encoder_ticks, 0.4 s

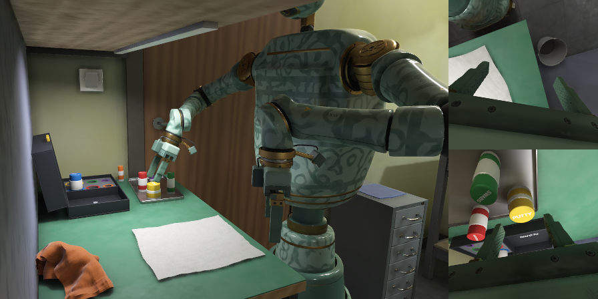R joints 22 72 -47 130 55 -77 84, 394 -329 83, 45 -2 -89, 5 100 1, 67. L joints 58 61 -69 130 104 -110 68, 347 250 128, 1 -1 -100, 55 84 0, 110. Torso joints 361. Base. Camera 764 761 404, -50 -85 -19, -86 50 3
2299,2869,1517,3523,2676,1173,3008,67,2704,2744,1261,3527,3226,794,2817,110,361,0,0,2048

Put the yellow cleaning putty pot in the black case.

2280,2851,1507,3495,2637,1199,2998,60,2704,2744,1261,3527,3226,794,2817,110,361,0,0,2048
